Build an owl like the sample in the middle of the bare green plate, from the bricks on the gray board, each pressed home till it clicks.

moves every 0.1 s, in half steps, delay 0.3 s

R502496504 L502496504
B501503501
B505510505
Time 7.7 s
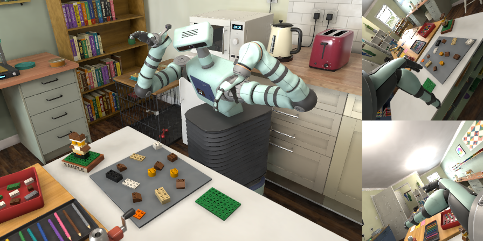C529 R461567544517500401409462485080t513490603i518589604m503590605e445643601 L536616488500600500586500551081t513510603i518411604m503411605e613620500

R502498499 B510519510
B515528514
L501502493 B520536519
B523543523
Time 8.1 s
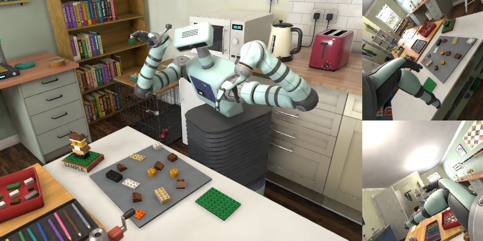C529 R462566542518499402409462484080t513490603i518589604m503590605e445643598 L538615486500600500586500552081t513510603i518411604m503411605e614620499

B526550525
B528554527
B529557529
B530558530
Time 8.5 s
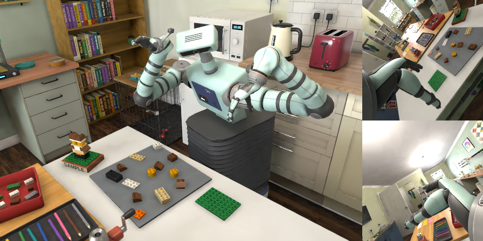C529 R468567515524500403410462478080t513490603i518589604m503590605e447643575 L547616464500600500582500557081t513510603i518411604m503411605e621620485

B530558530
B528556529
B527553527
B524547524
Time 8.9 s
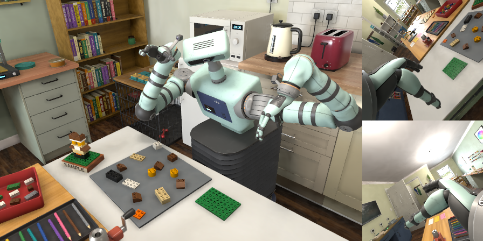C529 R479567483531500405412462471080t513490603i518589604m503590605e454643537 L562616439500600500578500563081t513510603i518411604m503411605e636620463

B521540520
B517533516
B513524513
B508515508
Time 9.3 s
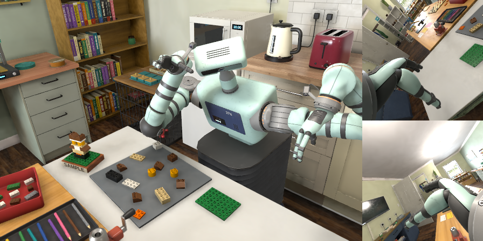C529 R495567447540500408415462463080t513490603i518589604m503590605e464643502 L581617411500600501572500570081t513510603i518411604m503411605e651620443

hold
hold
hold
hold
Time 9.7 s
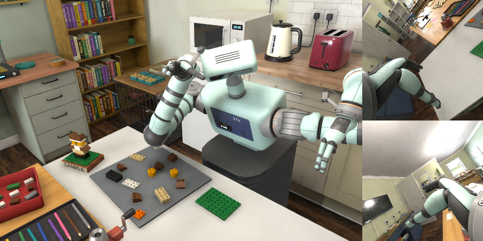C529 R501567435543500410416462460080t513490603i518589604m503590605e469643486 L589617401500600501569500572081t513510603i518411604m503411605e659620434

hold
hold
hold
hold
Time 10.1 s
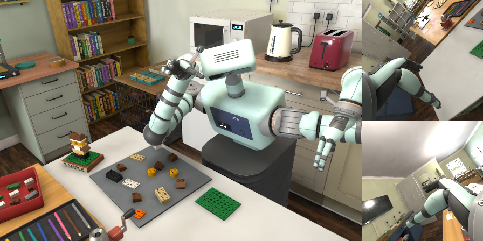C529 R500567436543500410416462460080t513490603i518589604m503590605e469643486 L588616402500600500569500572081t513510603i518411604m503411605e659620434

hold
hold
hold
E496500
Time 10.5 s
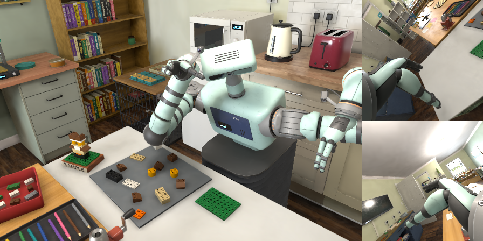C529 R501567436543500410416462460080t513490603i518589604m503590605e469643486 L589616402500600500569500572081t513510603i518411604m503411605e659620434

E492500
hold
hold
hold
hold
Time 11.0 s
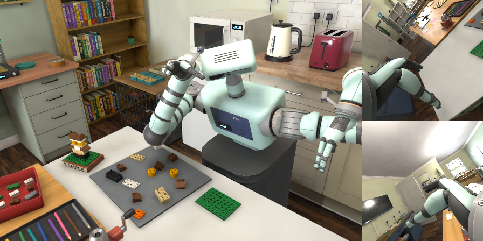C529 R501567436543500410416462460080t513490603i518589604m503590605e469643486 L589616402500600500569500572081t513510603i518411604m503411605e659620434

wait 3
R491512508502500502500t500501501i500499501m500498500e476508516 L490512502499506504500
R482530513507500503500t500507501i500493501m500493500e456512530 L479532497500514510500
R474540515511498504500t500511501i500488501m500488500e459520531 L470548493501520516500
R472542515513498506500t500515501i500490500m500488500 L464562490501522518500
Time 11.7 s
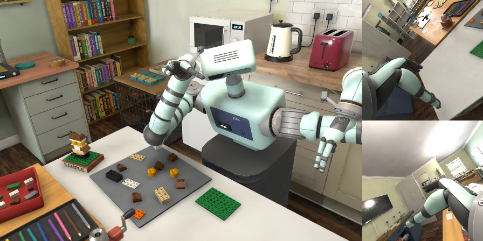C529 R500567436543500410416462460080t513490603i518589604m503590605e469643486 L588617402499600500570500572081t513510603i518411604m503411605e659620434

R474542515514498508500t500512500i500494499m500488500 L458574489501524520500
R474542515514498508500t500505500i500494499m500495500 L453580488503526520500
R472544517514498508500t500503500i500497500m500495500 L451582488503526520500
R472544517513498506500t500502500i500496500 L451584486503524520500
